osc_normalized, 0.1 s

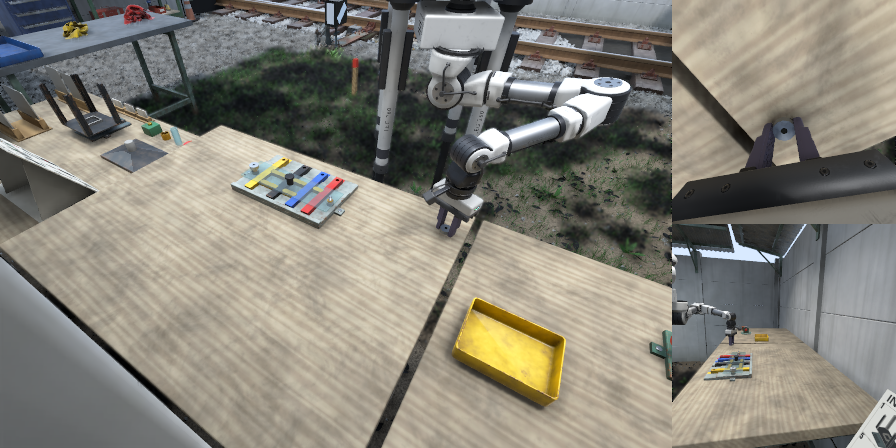R 595 -11 16, 0 0 -100, -74 -67 0, 27. Base. Camera 1218 -251 615, -72 -6 -70, -8 100 0

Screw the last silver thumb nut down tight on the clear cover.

[0.000, 0.000, 0.042, 0.000, 0.000, 0.000, 0.99, 0.000, 0.000, 0.000]
